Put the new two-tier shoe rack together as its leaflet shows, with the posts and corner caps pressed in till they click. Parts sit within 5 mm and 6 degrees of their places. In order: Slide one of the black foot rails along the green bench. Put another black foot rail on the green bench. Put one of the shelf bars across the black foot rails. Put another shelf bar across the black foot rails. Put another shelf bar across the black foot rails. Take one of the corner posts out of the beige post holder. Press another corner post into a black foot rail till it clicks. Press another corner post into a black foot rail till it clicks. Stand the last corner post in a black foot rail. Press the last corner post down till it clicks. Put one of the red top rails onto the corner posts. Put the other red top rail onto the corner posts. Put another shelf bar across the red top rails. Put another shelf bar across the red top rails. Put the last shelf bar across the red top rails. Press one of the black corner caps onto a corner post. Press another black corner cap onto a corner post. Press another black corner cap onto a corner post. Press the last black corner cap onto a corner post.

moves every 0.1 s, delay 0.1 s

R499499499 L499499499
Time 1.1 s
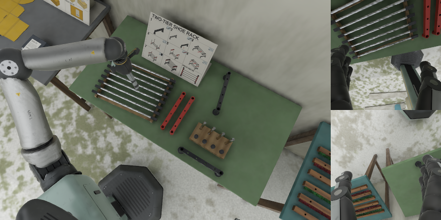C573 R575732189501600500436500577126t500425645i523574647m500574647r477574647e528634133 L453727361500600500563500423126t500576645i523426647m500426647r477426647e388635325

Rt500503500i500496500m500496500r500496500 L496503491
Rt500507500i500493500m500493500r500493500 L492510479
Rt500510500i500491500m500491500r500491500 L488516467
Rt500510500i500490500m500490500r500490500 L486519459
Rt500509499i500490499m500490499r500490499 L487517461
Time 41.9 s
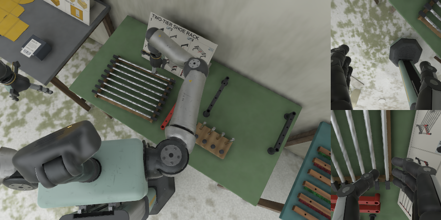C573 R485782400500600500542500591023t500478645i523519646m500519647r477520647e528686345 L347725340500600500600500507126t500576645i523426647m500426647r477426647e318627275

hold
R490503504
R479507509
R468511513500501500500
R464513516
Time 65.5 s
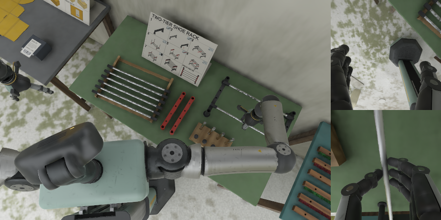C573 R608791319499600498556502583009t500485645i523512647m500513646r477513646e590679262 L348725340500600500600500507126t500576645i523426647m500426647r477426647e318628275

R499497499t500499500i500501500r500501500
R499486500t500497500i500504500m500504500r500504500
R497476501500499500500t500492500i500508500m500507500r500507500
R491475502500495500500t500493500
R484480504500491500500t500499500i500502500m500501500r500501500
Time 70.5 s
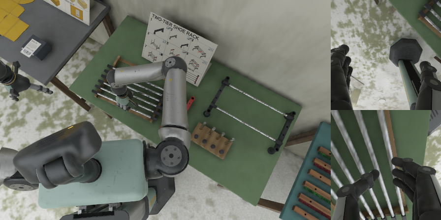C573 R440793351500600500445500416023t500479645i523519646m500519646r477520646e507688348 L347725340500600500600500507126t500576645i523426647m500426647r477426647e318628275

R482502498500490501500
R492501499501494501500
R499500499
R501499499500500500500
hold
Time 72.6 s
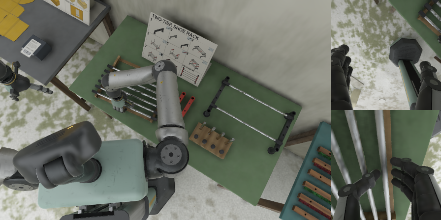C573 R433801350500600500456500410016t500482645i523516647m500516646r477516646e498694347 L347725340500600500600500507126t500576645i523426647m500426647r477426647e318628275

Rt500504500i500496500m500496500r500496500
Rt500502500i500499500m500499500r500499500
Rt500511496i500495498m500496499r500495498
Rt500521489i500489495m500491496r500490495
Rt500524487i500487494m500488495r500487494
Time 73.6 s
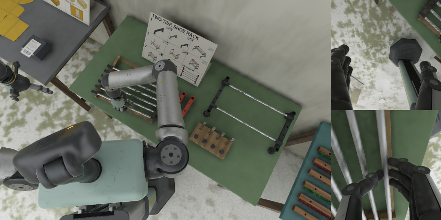C573 R433797350500600500456500410006t500488644i523511646m500512646r477511646e499690348 L347725340500600500600500507126t500576645i523426647m500426647r477426647e318628275

R511471501
R525477503500501500500e522482502
R539484505
R548489507500501500500t500519491i500488496m500490496r500489496
R552492508
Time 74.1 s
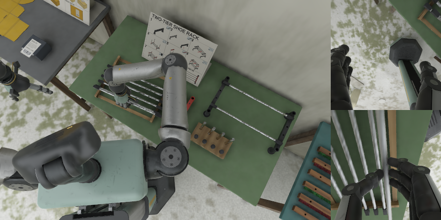C573 R443785352500600501456501410006t500488644i523511646m500511646r477511646e510683348 L347725340500600500600500507126t500576645i523426647m500426647r477426647e318628275

R554493508500501500500i500488495
R555493507t500518491i500489495
R554493506500501500500m500491496e547489484
R555492506
R554493504499501499500t500517492i500490496m500491497r500490496
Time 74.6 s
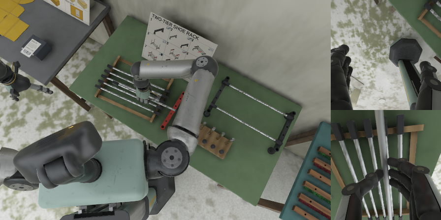C573 R472782356499600501454501411006t500487644i523511646m500511646r477511646e537678342 L347725340500600500600500507126t500576645i523426647m500426647r477426647e318628275

R555493503499501499500
R555493503500501500500
R554493503500501500500
R555493502
R554493501500501500500e532495468
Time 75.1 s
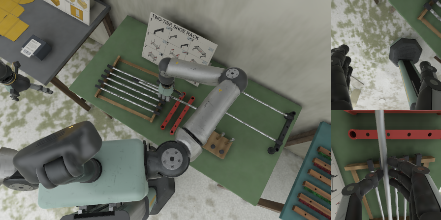C573 R505778358500600501453500412006t500487644i523511646m500511646r477511646e564675323 L348725340500600500600500507126t500576645i523426647m500426647r477426647e318628275

R554495500e528497468
R554497499500501499500t500516493m500492497r500491497e526501468
R554498497500501499500e524501468
R554499496500501500500
R553500496500501500500
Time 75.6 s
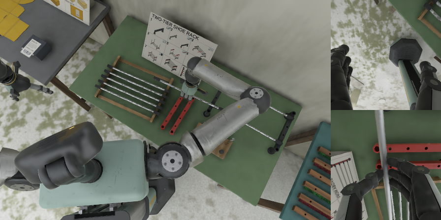C573 R535776357500600501451501413006t500487644i523511646m500511646r477512646e579675304 L348724340500600500600500507126t500576645i523426647m500426647r477426647e318628275

R554501495t500515493i500491496
R554499494501501499500m500493497
R554500493
R552500492500501500500i500492497
R554501491500501500500
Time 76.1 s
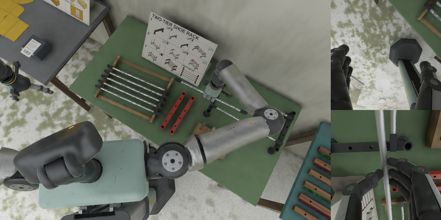C573 R561777355500600501450501413007t500487644i523511646m500511646r477511646e585677291 L348725340500600500600500507126t500576645i523426647m500426647r477426647e318628275

R553502491500501499500
R553502489500501499500
R551502488
R552502487501501499500
R552502487
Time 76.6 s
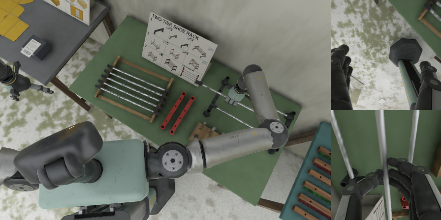C573 R591778349500600501449501414007t500487644i523511646m500511646r477511646e588680281 L348725340500600500600500507126t500576645i523426647m500426647r477426647e318628275

R552502486500502499500
R551501486
R546502488
R531507492
R516511495
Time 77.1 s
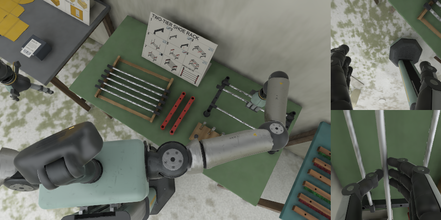C573 R621781342500600501447501415007t500487644i523511646m500511646r477511646e587681282 L348725340500600500600500507126t500576645i523426647m500426647r477426647e318628275

R505507497
R500501499
hold
hold
hold
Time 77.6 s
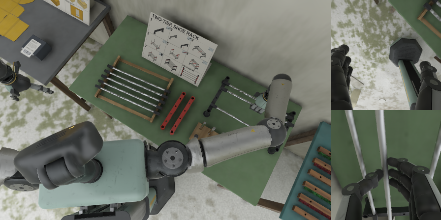C573 R623784341500600501447501415007t500487644i523511646m500511646r477511646e587681283 L348725340500600500600500507126t500576645i523426647m500426647r477426647e318628275

hold
R498499499
R496498499
hold
hold
hold
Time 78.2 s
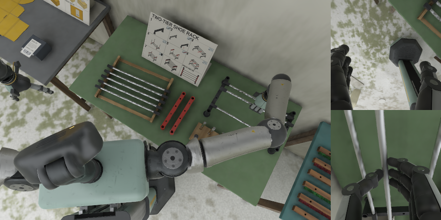C573 R622784341501600501447501415007t500487644i523511646m500511646r477511646e587681283 L348725340500600500600500507126t500576645i523426647m500426647r477426647e318628275

hold
R499500499501500500500
R499500499502501500500
R499500499502501499500
R499500499
R499500499501500499500
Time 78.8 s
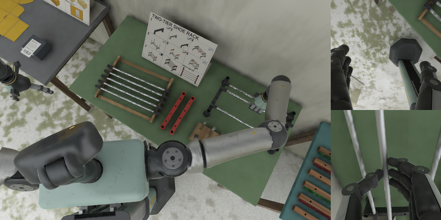C573 R623784341501600503446503416007t500487644i523511646m500511646r477511646e587681281 L348725340500600500600500507126t500576645i523426647m500426647r477426647e318628275

R499500499502500499500
R499501499502501499500
R498501499502501499500
R499502498
R500503498
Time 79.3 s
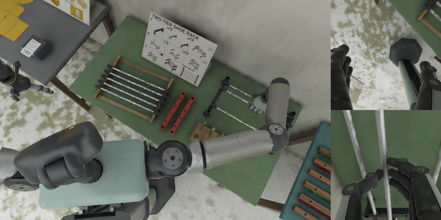C573 R622786341503600506445507417007t500487644i523511646m500511646r477511646e588682278 L348725340500600500600500507126t500576645i523426647m500426647r477426647e318628275

R499504499
R499504500
R499504499
R499504499
R499504499
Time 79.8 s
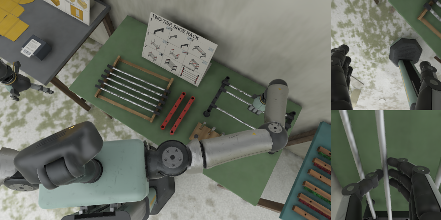C573 R622789341503600506445507417007t500487644i523511646m500511646r477511646e588682279 L348725340500600500600500507126t500576645i523426647m500426647r477426647e318628275

R499504499
R499504499
R499504499
R499504499
R499503499
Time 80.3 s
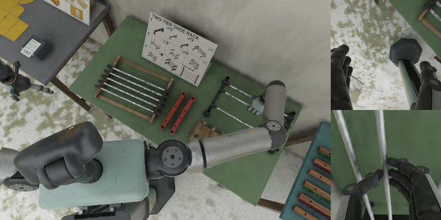C573 R622792341503600506445507417006t500487644i523511646m500511646r477511646e587682281 L348725340500600500600500507126t500576645i523426647m500426647r477426647e318628275

R499498499
hold
hold
hold
hold
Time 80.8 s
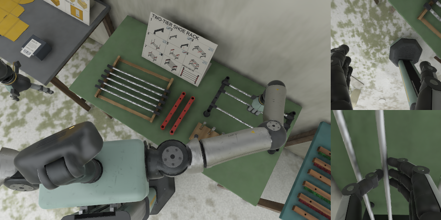C573 R622792342503600506445507417007t500487644i523511646m500511646r477511647e587683281 L348725340500600500600500507126t500576645i523426647m500426647r477426647e318628276

hold
Rt500508497i500495498m500496499r500495498
R499497499t500501500i500499500m500499500r500499500
Rt500499500i500501500m500501500r500501500
hold
Rt500500499i500501500m500501500r500501500
R499497499t500499500i500501500m500501500r500501500
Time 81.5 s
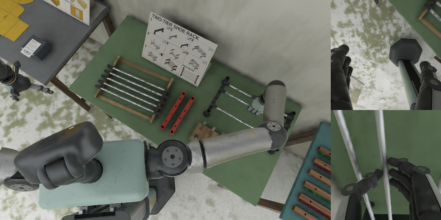C573 R622791341503600506445507417010t500485645i523512647m500513646r477513647e587682281 L348725340500600500600500507126t500576645i523426647m500426647r477426647e318628275

R498487499t500496500i500504500m500504500r500504500
R496476499t500492500i500508500m500508500r500508500
R488475500t500494500m500506500
R477479501500499500500t500499500i500501500m500501500r500501500
R462487502499499500500t500499500i500501500m500501500r500500499
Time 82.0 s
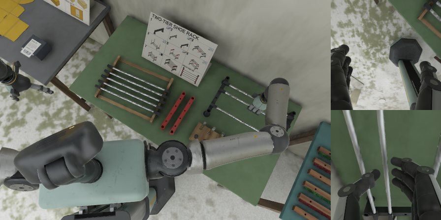C573 R620784342503600506445507417022t500479645i523519647m500519646r477519647e588681277 L348725340500600500600500507126t500576645i523426647m500426647r477426647e318628275

R452495502499499500500
R446498503
R446499503499499501500r500501500
R446499503
R446499503499499501500
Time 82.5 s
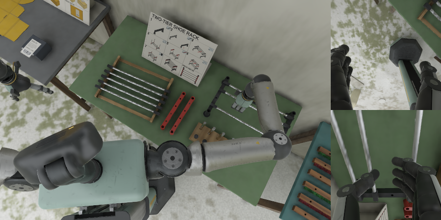C573 R596780344503600505447506415023t500479645i523520647m500520646r477519646e589681273 L348725340500600500600500507126t500576645i523426647m500426647r477426647e318628276

R445499503
R446499504500499501500
R446499504500498501500
R446499503
R446500503499499501500e492497532
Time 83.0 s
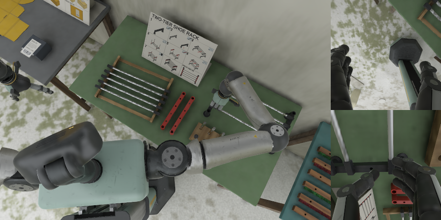C573 R566780347503600505449505414024t500479645i523520647m500520646r477520646e588681280 L348725340500600500600500507126t500576645i523426647m500426647r477426647e318628276

R447502503499499500500e489497536
R446503504e486498538
R446505502499499501500e484500538
R447505503e479501541
R447506503500498501500e475503542
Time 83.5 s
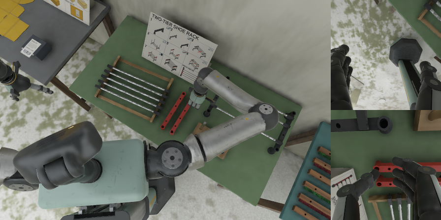C573 R537782349502600503450504413024t500478645i523520647m500520646r477520646e581680299 L348725340500600500600500507126t500576645i523426647m500426647r477426647e318628275

R448505503
R446505503500499500500
R447505503499499500500
R447506503
R447506504500499501500e458507536
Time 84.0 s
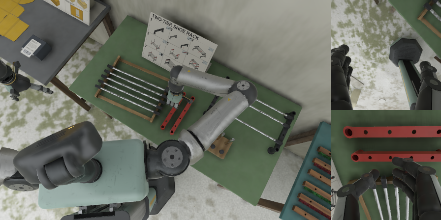C573 R505786352502600502452503412024t500478645i523520647m500520646r477520646e562684325 L348725340500600500600500507126t500576645i523426647m500426647r477426647e318628275

R447505504e457505533
R448504503500499501500e455507529
R447506503500498501500e454508526
R448506503
R448505504500499500500
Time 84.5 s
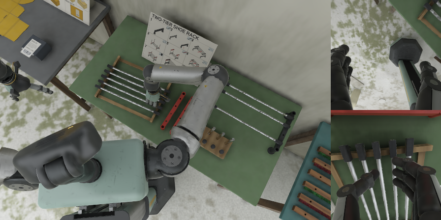C573 R476789355500600501454502411024t500478645i523520647m500520646r477520646e537687341 L347725340500600500600500507126t500576645i523426647m500426647r477426647e318628275

R448505504
R447506503500499501500
R449505503500499501500
R453505503500499501500
R461504502500499501500
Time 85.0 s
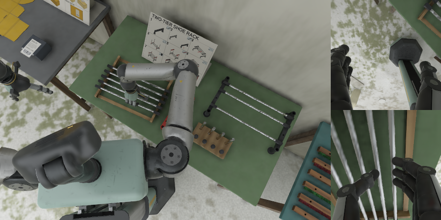C573 R450792357500600500455501410024t500478645i523520647m500520646r477520646e516692347 L347725340500600500600500507126t500576645i523426647m500426647r477426647e318628275

R473502501
R488500500e484498501
R497500500e495498500
Re499500500
R502499499
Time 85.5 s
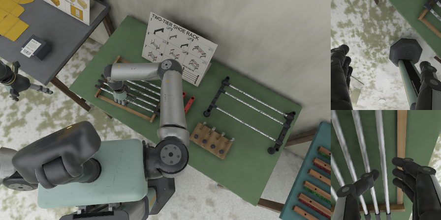C573 R437794358500600500456500410024t500478645i523520647m500520646r477520646e503693347 L347725340500600500600500507126t500576645i523426647m500426647r477426647e318628275

hold
R501500499
R502506500
R502513500
R502516500
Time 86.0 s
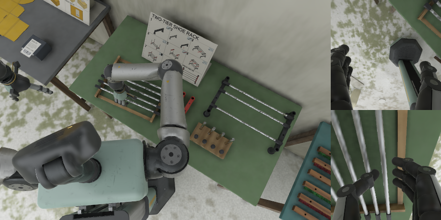C573 R437795358500600500456500410024t500478645i523520647m500520646r477520646e503693347 L347725340500600500600500507126t500576645i523426647m500426647r477426647e318628275

R501515500t500502500i500498500m500499500r500499501
R501509499t500505500i500494499m500495500r500496500
Ri500494500m500492500
R501500499t500505500i500495500m500496500r500495500
Rt500505500i500495500m500495500r500496500
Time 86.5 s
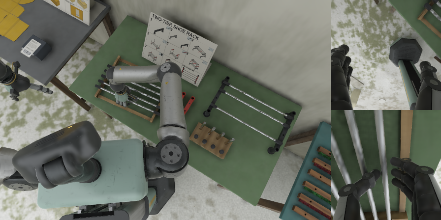C573 R438801358500600500456500410015t500482645i523515647m500515646r477516646e502697347 L347725340500600500600500507126t500576645i523426647m500426647r477426647e318628275

Rt500505500i500496500m500496500r500496500
Rt500501500i500499500m500499500r500499500
Rt500510495i500495497m500496498r500496498
Rt500519490i500490495m500491496r500491496
Rt500521489i500488495m500489495r500490496
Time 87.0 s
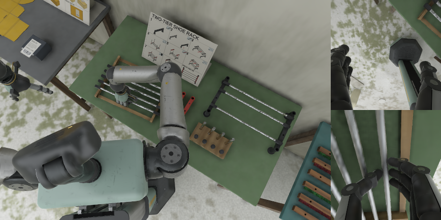C573 R438801359500600500456500410009t500486645i523512647m500512646r477513646e502697347 L347725340500600500600500507126t500576645i523426647m500426647r477426647e318628275

Rr500489496
Rt500522488i500488495m500488495r500488495
Rt500523488i500487495
R502499499
R503499499r500488495
hold
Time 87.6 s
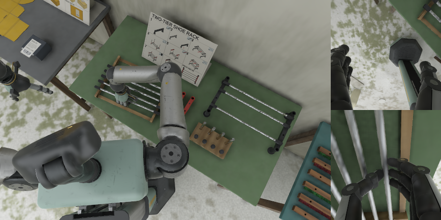C573 R438801358500600500456500410006t500488644i523511646m500511646r477512646e503697347 L347725340500600500600500507126t500576645i523426647m500426647r477426647e318628275

hold
Rt500521489
hold
R501493499
R501479499
R503470499
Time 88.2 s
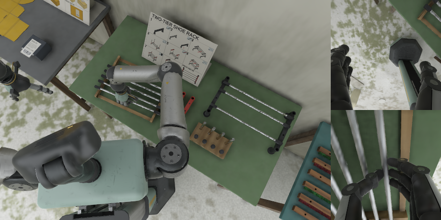C573 R438798358499600500456500410006t500488644i523511646m500511646r477512646e504695347 L347725340500600500600500507126t500576645i523426647m500426647r477426647e318628275

R507468500e509480503
R517472500e514473503
R532480501e527475501
R545486503500501500500e538482498
R552491502
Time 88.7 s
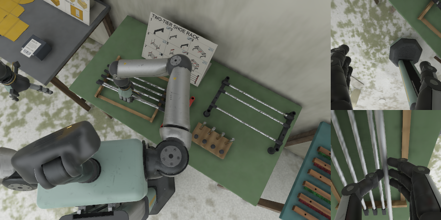C573 R448785359500600501456501410006t500488644i523511646m500511646r477512646e512685348 L347725340500600500600500507126t500576645i523426647m500426647r477426647e318628275

R555491503500501500500
R556492502
R556492501499501500500
R555493500499501500500
R555492499500501499500e543491478
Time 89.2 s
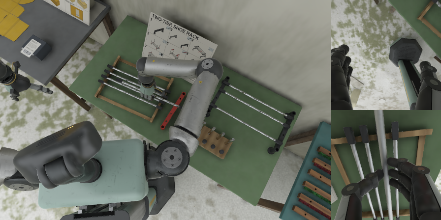C573 R478781360499600500454500411006t500488644i523511646m500511646r477512646e539680341 L347725340500600500600500507126t500576645i523426647m500426647r477426647e318628275

R556492498500501499500e541490475
R554493497500501500500e540491472
R554493497500501500500
R555493496
R555493495500501500500
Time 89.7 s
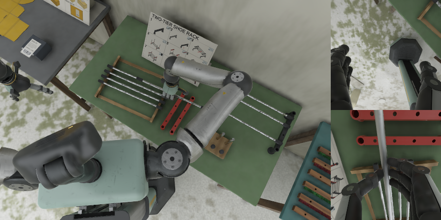C573 R511777359500600501453501412006t500488644i523511646m500511646r477512646e566675321 L348725340500600500600500507126t500576645i523426647m500426647r477426647e318628275

R554495493500502500500
R554498492
R555499491
R553500490500501499500
R553500489
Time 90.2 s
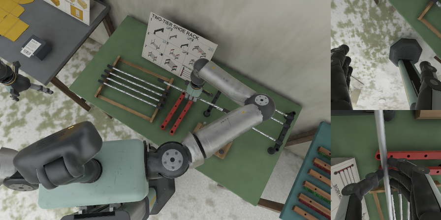C573 R538776355500600501451501413006t500488644i523511646m500511646r477512646e579676304 L348725340500600500600500507126t500576645i523426647m500426647r477426647e318628275

R553499488500501500500
R553499487500501500500
R554500485
R552500485500501499500t500520490
R553499485
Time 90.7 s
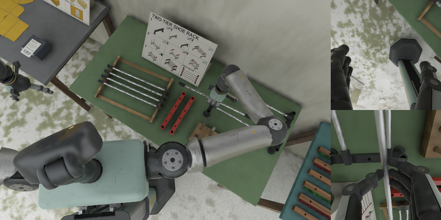C573 R567777348500600501450500414006t500488644i523511646m500511646r477512646e587679284 L348725340500600500600500507126t500576645i523426647m500426647r477426647e318628275

R551500485500501500500
R552502482500502500500
R551503481
R550503480501501499500
R550504480
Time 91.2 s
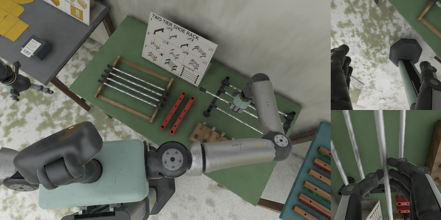C573 R599778337500600501447501415006t500488644i523511646m500511646r477512646e589681269 L348725340500600500600500507126t500576645i523426647m500426647r477426647e318628275

R549504480500501499500e500504494
R540505483
R525510489
R512511494
hold
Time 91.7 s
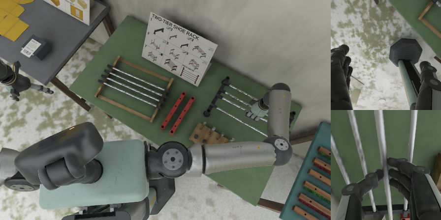C573 R617783330500600501447501415006t500488644i523511646m500511646r477512646e589682268 L348725340500600500600500507126t500576645i523426647m500426647r477426647e318628275

hold
hold
hold
R500499499
hold
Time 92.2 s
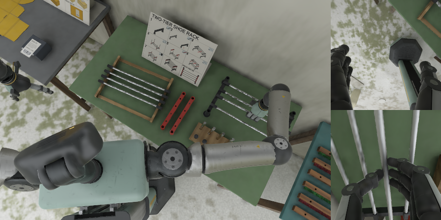C573 R617783330500600501447501415006t500488644i523511646m500511646r477512646e589682268 L348725340500600500600500507126t500576645i523426647m500426647r477426647e318628275

R498500499501501500500
R497501499
R497502498501501499500
R497502499501502499500
R498503498
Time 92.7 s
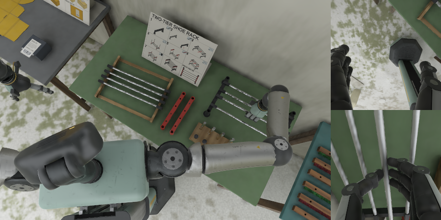C573 R616785330501600502445502416006t500488644i523511646m500511646r477512646e589682267 L348725340500600500600500507126t500576645i523426647m500426647r477426647e318628275

R498503499
R499503500
R499503500
R499503499
R499504498
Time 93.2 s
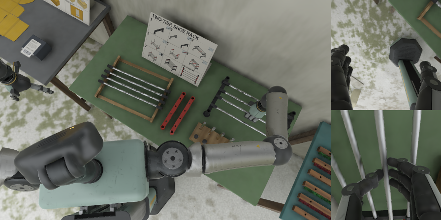C573 R616787330501600502445502417006t500488644i523511646m500511646r477512646e589682268 L348725340500600500600500507126t500576645i523426647m500426647r477426647e318628275

R499504498
R500504498
R500504499t500519491
R499499499
hold
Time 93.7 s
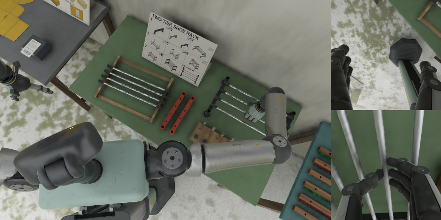C573 R616789330501600502444502417006t500487644i523510646m500511646r477512646e589682269 L348725340500600500600500507126t500576645i523426647m500426647r477426647e318628275

hold
hold
hold
hold
R500494499
R500489499
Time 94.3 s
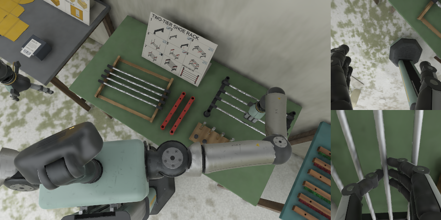C573 R616789330501600502444502417006t500487644i523510646m500511646r477511646e589682269 L348725340500600500600500507126t500576645i523426647m500426647r477426647e318628275

R499488499
R499488499t500519491i500489495r500489495
R499488499m500489495
R499489499t500518491
hold
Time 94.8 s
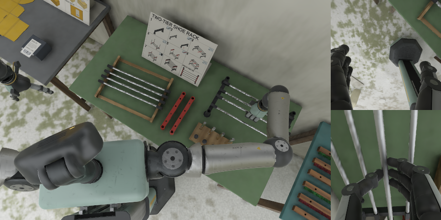C573 R616783330501600502444503417006t500487644i523510646m500511646r477511645e590682266 L348725340500600500600500507126t500576645i523426647m500426647r477426647e318628275

R499497499
hold
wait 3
R497498499
hold
hold
